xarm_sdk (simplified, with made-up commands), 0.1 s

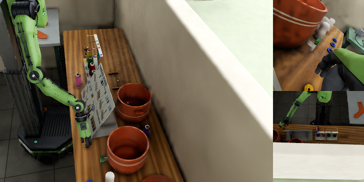R 402 -573 65, 0 0 -100, 28 -96 0, 45, tips 15 17 124, 23 76 125, 7 77 125, -10 41 66. Camera 516 -1449 1316, 12 72 -69, 99 -7 9
arm.set_servo_cartesian([402.3, -572.6, 65.3, -180.0, 0.1, 16.3])
arm.set_gripper_position(396)
arm.move_thumb(15.0, 16.8, 124.3)
arm.move_index(23.3, 76.3, 125.1)
arm.move_middle(6.6, 76.7, 125.1)
arm.move_ring(-9.9, 40.6, 65.6)

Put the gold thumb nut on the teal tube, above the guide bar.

arm.set_servo_cartesian([402.6, -571.8, 51.0, -180.2, 0.2, 16.3])
arm.set_gripper_position(395)
arm.move_thumb(15.0, 16.7, 124.3)
arm.move_middle(6.5, 76.9, 125.1)
arm.move_ring(-10.1, 40.7, 64.9)
